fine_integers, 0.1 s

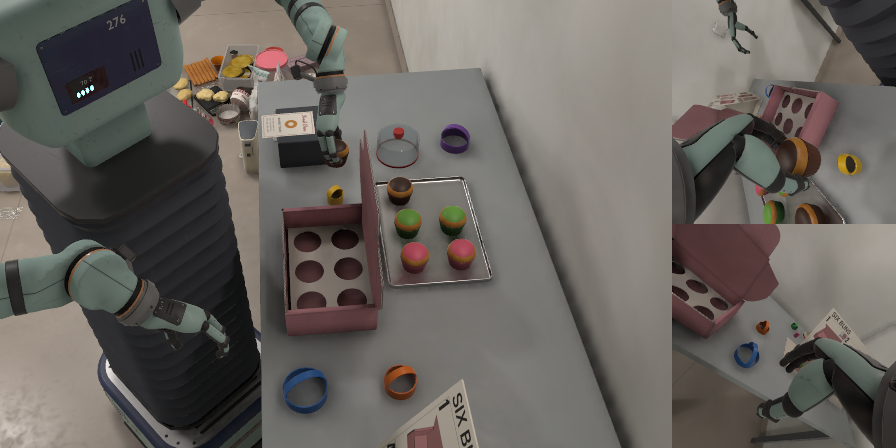R 435 -148 1011, 6 4 -100, 80 60 7, 55, tips 13 5 105, 18 73 106, 3 73 106. L 250 322 970, 19 15 -97, -58 81 1, 43, tips 13 -9 105, 17 -65 105, 3 -64 106. Base. Camera 969 -377 1880, -48 46 -75, 71 71 -2
43455,-14836,101116,13873,27798,1038,5518,1263,533,10505,1774,7295,10558,348,7328,10585,25013,32197,97023,-8887,27699,1237,4308,1269,-860,10495,1716,-6475,10538,347,-6381,10576,0,0,0

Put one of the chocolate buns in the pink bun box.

43452,-14853,101097,13875,27808,1043,5526,1267,511,10502,1770,7317,10557,352,7350,10587,26928,29485,96675,-10930,26965,1401,2804,1280,-1427,10479,1698,-6083,10500,353,-6198,10549,-7,11,-4
